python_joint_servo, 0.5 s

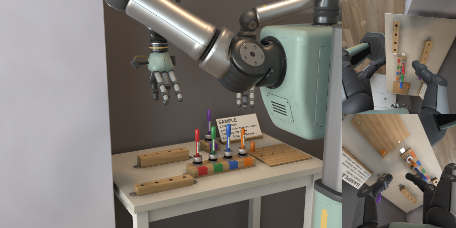R joints 118 17 -118 94 -68 31 18, 530 -76 219, -8 4 -100, -84 54 9, 29, tips 0 -24 145, 23 100 132, 0 22 146, -23 101 131. L joints 143 49 -131 117 -80 32 -31, 449 299 300, -5 1 -100, 100 0 -5, 59, tips 0 39 144, 23 -103 129, 0 -38 147, -23 -102 129. Torso joints 698. Base. Camera -890 857 647, 88 -39 -27, -41 -91 -2
right.servo_j([2.064, 0.302, -2.064, 1.646, -1.180, 0.532, 0.316])
right.gripper.move(0.029)
right.move_thumb(0.000, -0.024, 0.145)
right.move_index(0.023, 0.100, 0.132)
right.move_middle(0.000, 0.022, 0.146)
right.move_ring(-0.023, 0.101, 0.131)
left.servo_j([2.496, 0.850, -2.283, 2.044, -1.390, 0.552, -0.548])
left.gripper.move(0.059)
left.move_thumb(0.000, 0.039, 0.144)
left.move_index(0.023, -0.103, 0.129)
left.move_middle(0.000, -0.038, 0.147)
left.move_ring(-0.023, -0.102, 0.129)
torso.move(0.698)
base.move(0.000, 0.000, 0.000)

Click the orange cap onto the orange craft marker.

right.servo_j([1.911, 0.366, -2.179, 1.571, -1.083, 0.394, 0.152])
right.move_thumb(0.000, -0.024, 0.144)
right.move_index(0.023, 0.103, 0.129)
right.move_ring(-0.023, 0.103, 0.129)
left.servo_j([2.497, 0.851, -2.283, 2.045, -1.390, 0.551, -0.548])
left.gripper.move(0.060)
left.move_thumb(0.000, 0.039, 0.145)
left.move_ring(-0.023, -0.102, 0.130)
